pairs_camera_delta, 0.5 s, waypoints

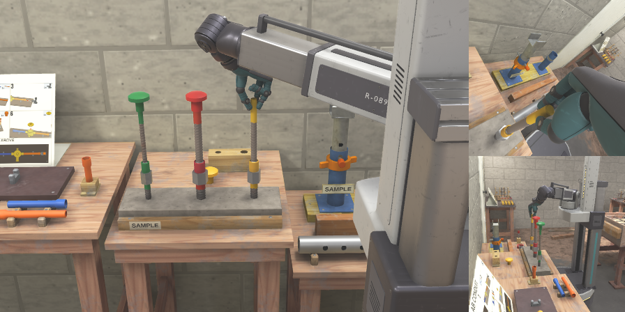R 51 -133 1402, 4 90 44, 89 -23 40, 8, tips 14 34 121, 23 57 122, 7 56 123, -8 28 64, -17 31 56. Base. Camera 1566, -2 -90 -43

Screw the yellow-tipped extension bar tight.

position x=-2 y=-2 z=+0 rotation rx=-0.7 ry=+1.0 rz=+0.8 grip=+2 thumb thumb_x=+0 thumb_y=-1 thumb_z=+0 index index_x=+0 index_y=+1 index_z=+0 middle middle_x=-1 middle_y=+0 middle_z=+0 ring ring_x=+0 ring_y=-1 ring_z=+0 little little_x=+0 little_y=+0 little_z=+0 | base forward=+0 left=+0 turn_left=+0.0
